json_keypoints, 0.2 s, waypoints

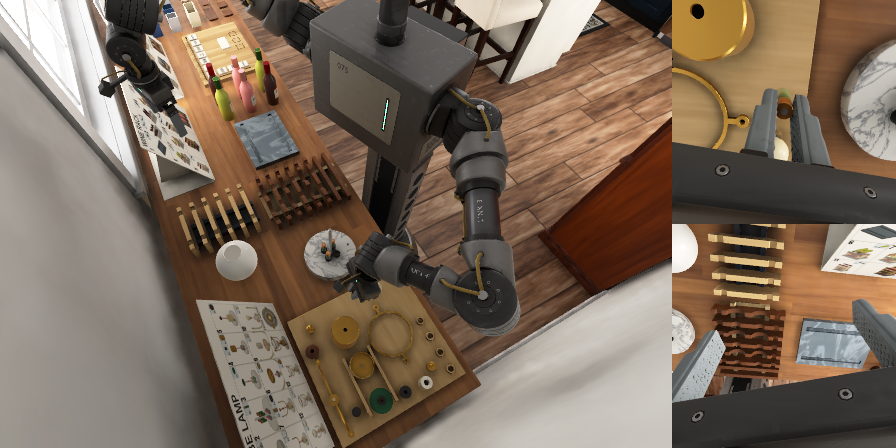R 483 -344 419, 0 0 -100, 0 -100 0, 110. L 408 248 113, 19 -10 -98, -45 -89 0, 13. Base. Camera 678 430 1079, -36 -33 -87, -69 72 0
{"right": {"points": [482.8, -344.2, 538.7, 482.8, -279.3, 418.7, 482.7, -409.3, 418.7]}, "left": {"points": [385.8, 260.0, 230.3, 400.9, 233.6, 113.1, 415.9, 263.1, 113.0]}, "base": [0.0, 0.0, 0.000]}

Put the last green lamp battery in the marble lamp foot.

{"right": {"points": [482.9, -344.4, 538.6, 482.9, -279.3, 418.7, 482.8, -409.3, 418.6]}, "left": {"points": [375.9, 227.7, 233.2, 390.3, 204.5, 115.9, 402.2, 220.6, 115.9]}}
